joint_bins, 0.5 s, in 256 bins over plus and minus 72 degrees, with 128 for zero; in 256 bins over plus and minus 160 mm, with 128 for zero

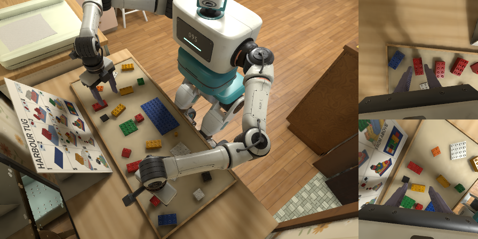R joints 104 29 -99 87 -77 88 -51, 501 -133 110, -1 0 -100, -95 -31 1, 73. L joints 79 41 -69 67 -103 99 -146, 573 324 53, 0 0 -100, 17 -98 0, 41. Torso joints 265. Base. Camera 638 489 816, -36 -40 -84, -77 64 2

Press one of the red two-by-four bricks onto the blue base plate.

120 132 122 116 122 120 149 145 128 128 128 128 128 128 128 82 128 128 128 128
